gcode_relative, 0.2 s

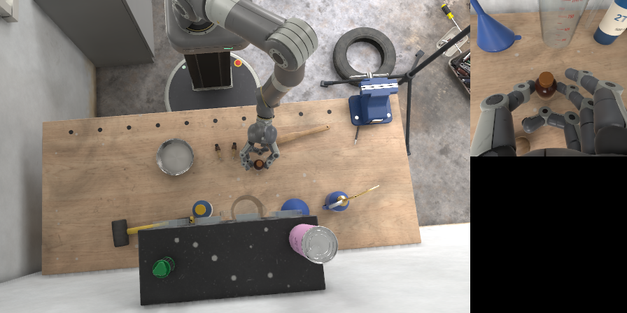R 528 177 44, 75 -16 -64, -20 -98 0, 36, tips 0 -36 176, 30 39 178, 0 23 179, -30 -25 119. Camera 719 64 1436, -16 2 -99, 8 100 0

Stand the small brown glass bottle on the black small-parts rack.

G91 G1 X-0.1 Y0.0 Z11.0 A0.0 B0.0 C0.0 S21.1
M100 (thumb) 0.0 2.0 0.0
M100 (middle) 0.0 -0.8 -1.4
